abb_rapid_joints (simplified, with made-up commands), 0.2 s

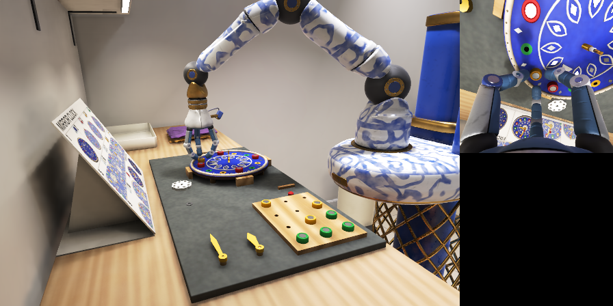R joints 26 44 -4 84 4 52 -118, 533 -261 889, 1 0 -100, 6 100 0, 28, tips 0 -22 145, 20 12 146, -18 11 146. Torso joints 532. Base. Camera 741 656 1176, -30 -91 -29, -94 33 -4
MoveAbsJ [26.5,43.9,-3.9,84.0,3.7,51.7,-118.0], v10, fine, tool0;
g_MoveTo 28.5;
Set_thumb [0.0,-21.5,145.4];
Set_index [20.1,12.4,145.6];
Set_middle [-18.4,11.1,145.6];
Set_torso [532.0];
Set_base [0.0,0.0,0.0];

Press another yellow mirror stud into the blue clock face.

MoveAbsJ [23.9,39.1,-3.8,88.9,3.3,51.6,-115.3], v200, fine, tool0;
g_MoveTo 33.5;
Set_thumb [0.0,-25.3,146.1];
Set_index [21.5,13.0,146.2];
Set_middle [-21.3,12.2,146.3];
Set_base [-0.1,-0.2,0.0];
